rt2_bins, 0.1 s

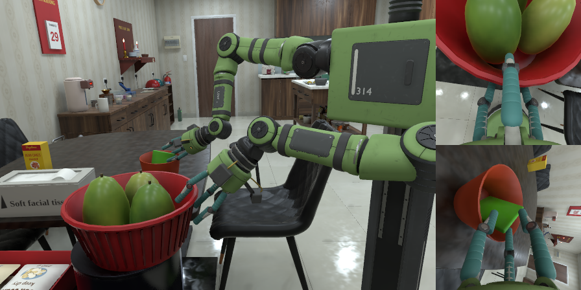R 283 -658 126, 38 -81 -45, 47 -25 84, 43. L 506 -231 142, 50 -51 -70, -22 -86 46, 56. Camera 870 274 454, -64 -72 -27, -74 67 -4

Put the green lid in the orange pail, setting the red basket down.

0 127 130 130 128 128 128 145 126 130 131 128 128 128 116
